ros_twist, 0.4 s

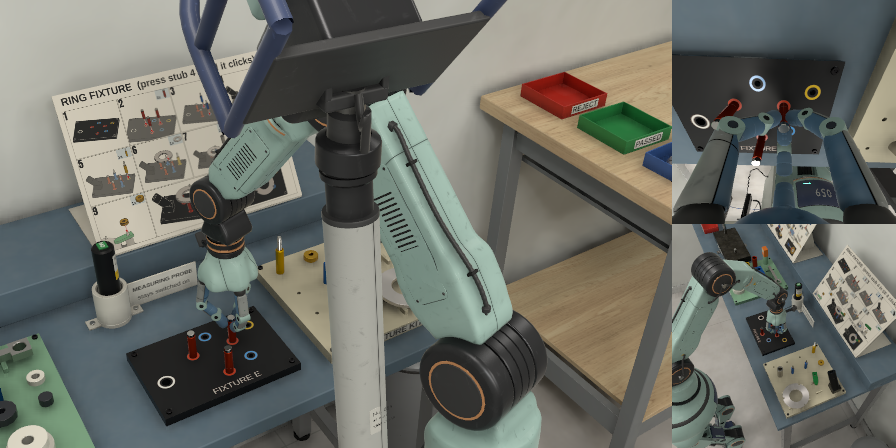R 431 130 42, 0 0 -100, -47 -88 0, 7, tips 0 -12 145, 10 5 146, -10 6 146. Base. Camera -555 562 978, 69 -45 -57, -53 -85 2

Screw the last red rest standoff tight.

twist: {linear: {x: 0.000, y: 0.000, z: 0.000}, angular: {x: 0.00, y: 0.00, z: -1.15}}
gripper: {position: 0.000}
thumb: {thumb_x: 0.000, thumb_y: 0.000, thumb_z: 0.000}
index: {index_x: 0.000, index_y: 0.000, index_z: 0.000}
middle: {middle_x: 0.000, middle_y: 0.000, middle_z: 0.000}
cmd_vel: {linear: {x: 0.000, y: 0.000}, angular: {z: 0.000}}
